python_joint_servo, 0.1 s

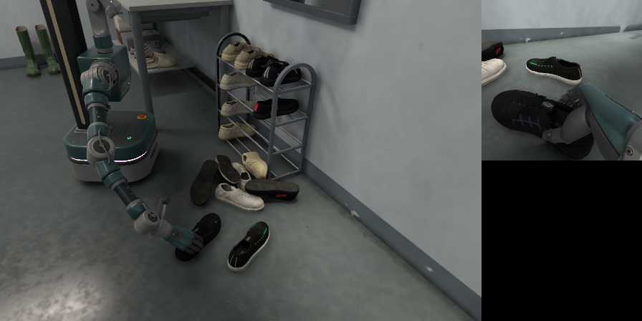R joints 22 59 -43 33 -29 39 129, 489 -572 52, 25 47 -85, 91 -40 4, 60, tips 26 4 126, 22 79 128, 3 79 125, -14 76 123, -29 74 110. Torso joints 51. Base. Camera 678 -1459 1057, 0 82 -57, 100 2 2
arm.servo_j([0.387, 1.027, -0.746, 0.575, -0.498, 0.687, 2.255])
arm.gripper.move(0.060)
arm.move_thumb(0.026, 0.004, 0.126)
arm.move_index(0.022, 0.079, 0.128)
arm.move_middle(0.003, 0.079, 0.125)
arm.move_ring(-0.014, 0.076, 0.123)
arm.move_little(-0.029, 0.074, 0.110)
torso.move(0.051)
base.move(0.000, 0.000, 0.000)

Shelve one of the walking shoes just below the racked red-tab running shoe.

arm.servo_j([0.382, 1.045, -0.752, 0.604, -0.499, 0.677, 2.276])
arm.gripper.move(0.045)
arm.move_thumb(0.022, 0.039, 0.122)
arm.move_index(0.022, 0.063, 0.126)
arm.move_middle(0.004, 0.067, 0.122)
arm.move_ring(-0.013, 0.062, 0.120)
